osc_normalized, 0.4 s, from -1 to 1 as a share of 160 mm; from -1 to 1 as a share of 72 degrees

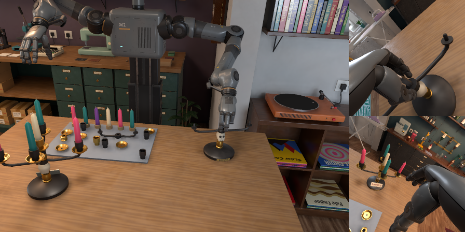R 523 -299 1254, 15 13 -98, 99 -8 14, 96, tips 17 -13 122, 29 106 123, 6 107 125, -18 107 121. L 505 467 997, 4 1 -100, -100 -1 -4, 27, tips 17 -22 124, 25 -65 125, 6 -65 124, -14 -42 56. Camera 1568 350 1557, -89 -8 -44, -11 99 3

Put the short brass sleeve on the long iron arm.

[0.001, 0.001, 0.000, 0.000, 0.000, 0.000, -1.00, 0.000, 0.000, 0.000, 0.000, 0.000, 0.000, 0.000, 0.000, 0.000, 0.000, 0.000, 0.000, 0.016, -0.230, 0.287, -0.002, 0.004, -0.057, -0.07, 0.000, 0.064, 0.001, 0.009, -0.089, 0.001, 0.000, -0.098, 0.000, -0.001, 0.007, 0.032]
